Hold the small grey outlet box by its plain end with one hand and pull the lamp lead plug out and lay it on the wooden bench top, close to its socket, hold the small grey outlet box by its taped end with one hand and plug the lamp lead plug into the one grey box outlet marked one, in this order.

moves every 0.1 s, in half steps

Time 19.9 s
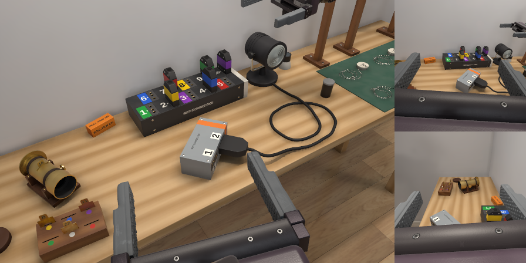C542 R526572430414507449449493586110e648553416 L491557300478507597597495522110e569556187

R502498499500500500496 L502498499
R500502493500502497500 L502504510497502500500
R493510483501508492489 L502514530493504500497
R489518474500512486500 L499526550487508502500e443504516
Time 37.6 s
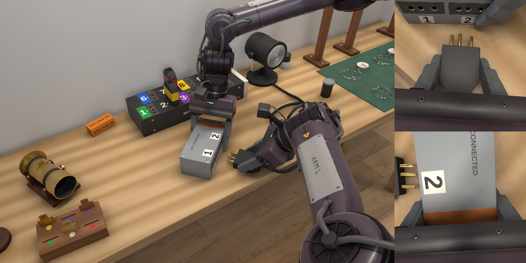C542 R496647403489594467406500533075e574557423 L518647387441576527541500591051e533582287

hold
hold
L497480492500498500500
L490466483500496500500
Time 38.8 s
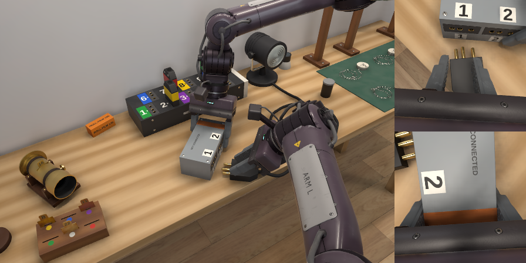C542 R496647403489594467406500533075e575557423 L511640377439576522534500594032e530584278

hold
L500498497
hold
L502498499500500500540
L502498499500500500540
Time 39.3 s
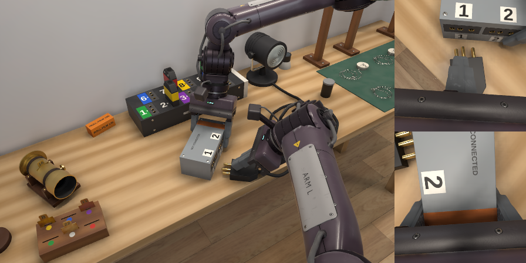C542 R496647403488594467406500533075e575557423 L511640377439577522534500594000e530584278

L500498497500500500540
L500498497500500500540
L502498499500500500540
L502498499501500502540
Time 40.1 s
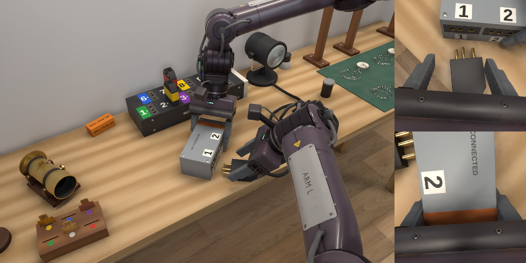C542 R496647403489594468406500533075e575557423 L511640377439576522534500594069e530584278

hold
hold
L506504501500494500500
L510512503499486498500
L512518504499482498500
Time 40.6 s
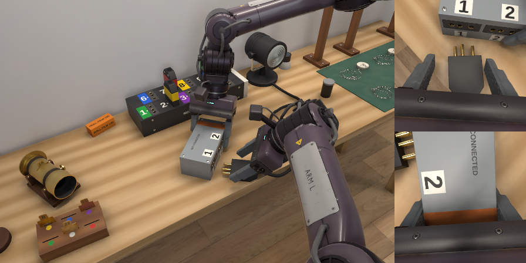C542 R496647403489594468406500533075e575557423 L512642377438577517528500596069e532585281

L513520505502480499500
L511522505502484499500
L508522504500490500500
L506512501
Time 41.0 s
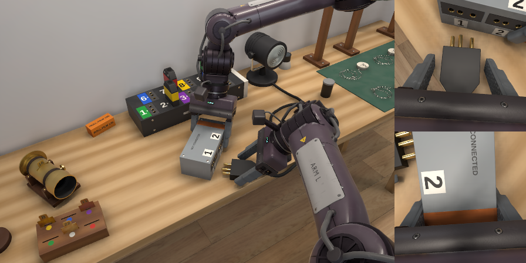C542 R496647403489594467406500533075e575557423 L513647379437577511518500598069e536585286

hold
hold
L500500497500500500460
L502498499500500500460
L502498499500500500460
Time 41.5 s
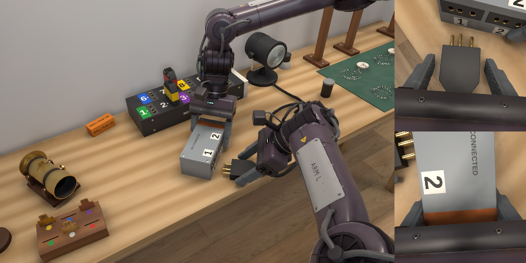C542 R496647403489594468406500533075e575557423 L514647379437577511518500598069e536585286

hold
hold
L500498497501500502460
L500498497501500502490
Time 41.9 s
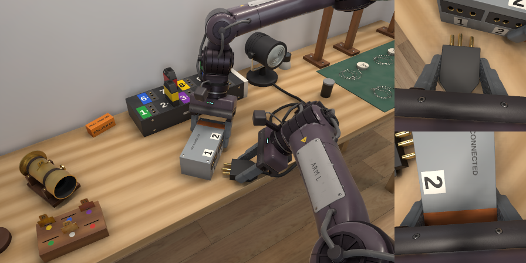C542 R496647403489594468406500533075e575557423 L514647379437577511518500598051e536585286

L502498499500500500490
L502498499500500500490
hold
hold
hold
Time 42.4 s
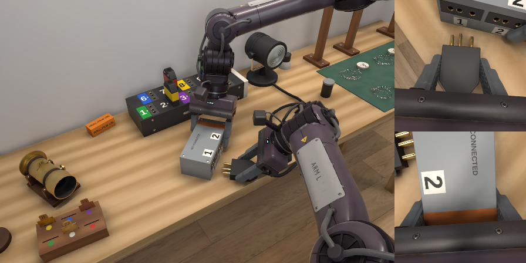C542 R497647403489594468406500533075e575557423 L514647379437577511518500598051e536585287

hold
hold
L499480496500504500500
L495466493500510500500
L491466491500514500500
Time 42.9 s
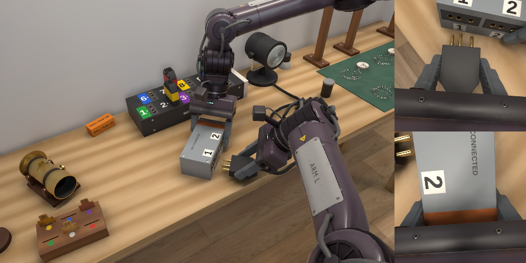C542 R496647403489594468406500533075e575557423 L513643378438577514523500597051e535585284

L488476489500518500500
L488486489500516500500
L490492490500512500500
hold
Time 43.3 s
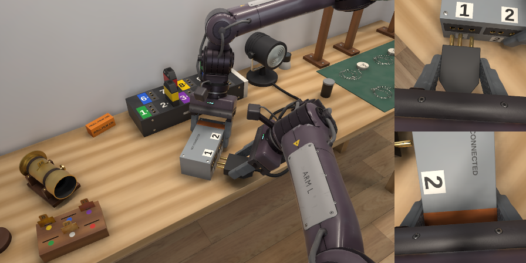C542 R496647403489594468406500533075e575557423 L510640376440577521533500594051e531585279

hold
hold
R502502499 L497498500
R502506499 L493498500501500502500
R502512499 L488498501
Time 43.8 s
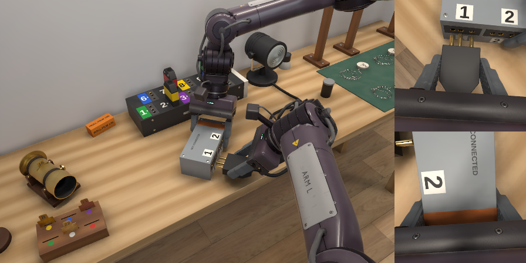C542 R496647403489594468406500533075e574557423 L510640377439577521533500595051e530584279

R503516498 L487500502
R505518497500498500500 L483500504
R507520495500494500500 L479498505
R511520495500490500500 L475498503501500502500
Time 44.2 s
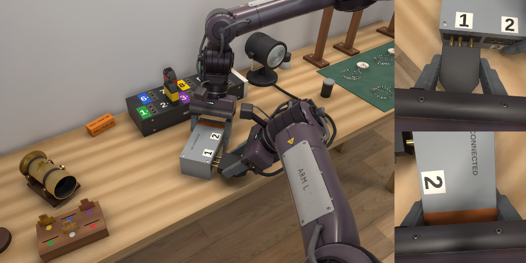C542 R496647403489594468406500533075e574557423 L507641378440577521533500594051e529583280

R516522491500486497500 L475498503
R520524491500482497500e489494495 L472496502501498504500
R524524488500480497500 L471496501
R528526488500478497500 L467496499503502505500
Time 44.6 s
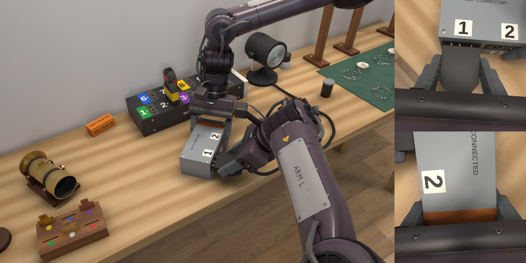C542 R496647403489594467405499531075e573555423 L504641379440577521534500594051e529582281

R531526485501476494500 L463496499502504506500
R533526484 L467496501502496506500
R535526483501476492500e484496492 L472496502502490506500
R536526482e481496491 L476496500503496505500
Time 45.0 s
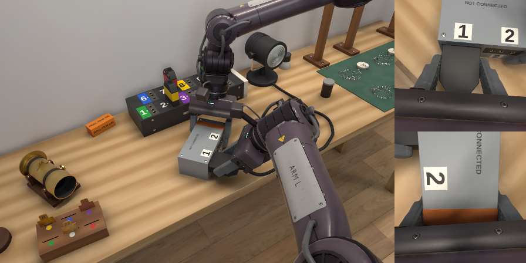C542 R496647403488594467404497528076e573554424 L502641379439576522534500594051e528581280

Re486502490 L473496497503502505500
hold
L476496500502496506500
L478496501502494506500
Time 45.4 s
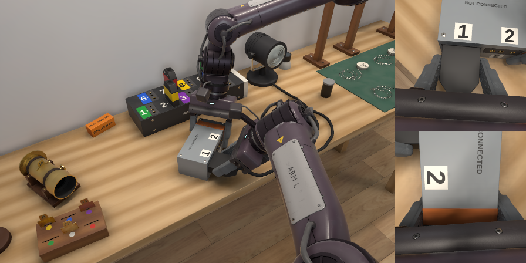C542 R496647403487594468404497529077e574554424 L502641378440577523536500593051e527581280

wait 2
R530522484499486491500 L486496500502494503500
R522518487499494491500 L493496500
R515512490497502492500 L502498499501496502500
R508506494498510494500 L507498500
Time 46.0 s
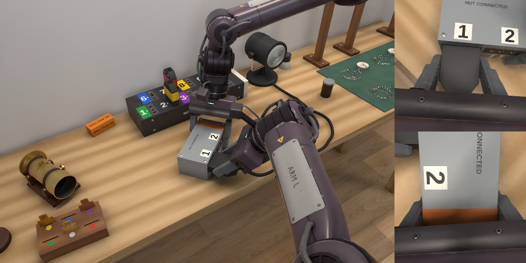C542 R496647403487594467405498530076e574554424 L502641378440576523535500594051e528581280

R505502497498512494500 L513498501502498499500
R500500497499510496500 L514498500
R498498497500506497490
R498498497500504500490
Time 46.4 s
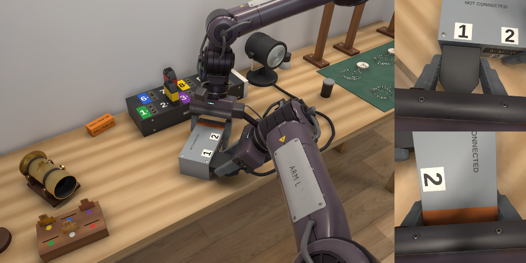C542 R496647403488594467406500534075e574554424 L503641379439576522534500594051e528582280

R498498497500504500490
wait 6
R499498498500502500500 L504498499
R500498497500500500523 L502498499500500500521
hold
hold
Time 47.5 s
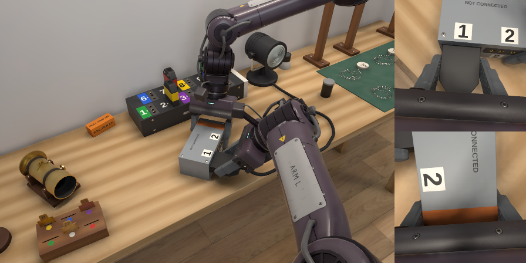C542 R496647403488594468406500534075e574554424 L503641379439576521534500594051e528582280

hold
R503498498
L500500497
R503494500 L500496497
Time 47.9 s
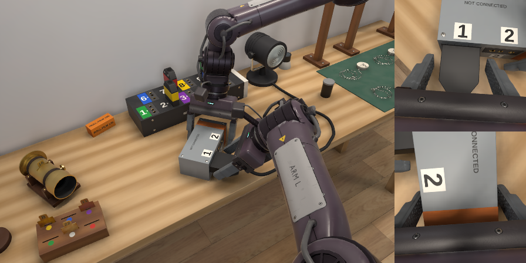C542 R496647403488594467406500534098e574554424 L503641379439576522534500594072e528582280

R504476502 L501478494
R503454505 L504456492
R505432511 L511434488
R509420516 L516420484
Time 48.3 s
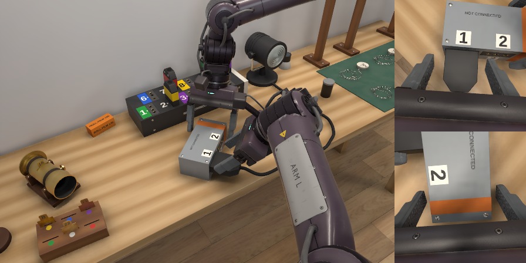C542 R497638405488594468406500534098e576550426 L504632377439576522534500594072e529583278

R513416525e513454515 L521416481
R515420531e512446514 L521422478
R514438527e507454510 L517438478
R510460517e502468503 L513458484
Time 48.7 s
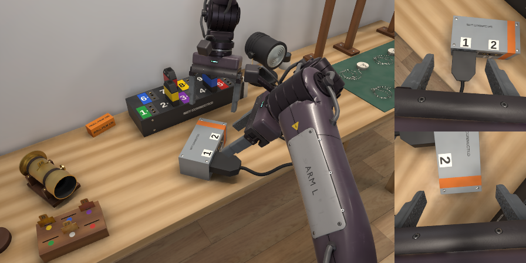C542 R500622411488594468406499534098e580540430 L508616373439576522534500594072e535589277

R506480508e496484501 L507480490
R501492502
L500500497
hold
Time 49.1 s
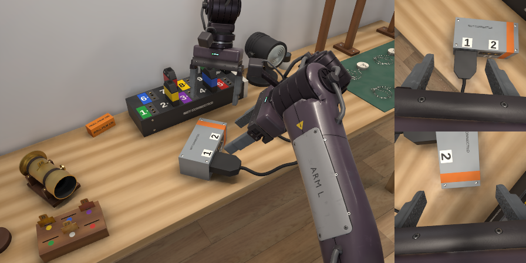C542 R500619412488594467406500534098e581537430 L509613372439576522534500594072e536590276

hold
hold
R502498496
hold
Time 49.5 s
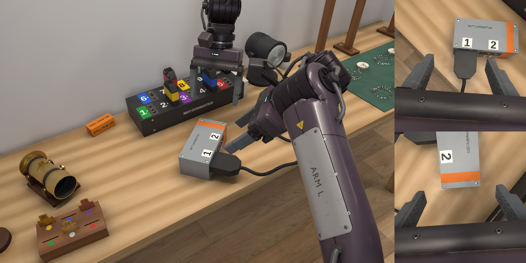C542 R500619412488594467406500534098e581537430 L509613372439576522534500594072e536590277

R502498496
hold
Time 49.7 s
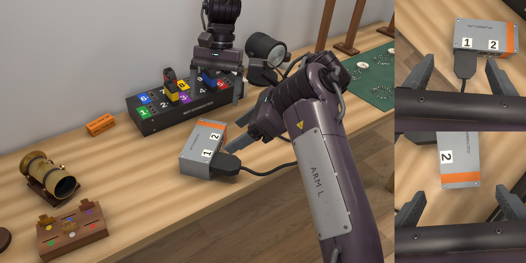C542 R500620412488594467406500534098e581537430 L509613372439576522534500594072e536590277

hold
hold
hold
hold
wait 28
done
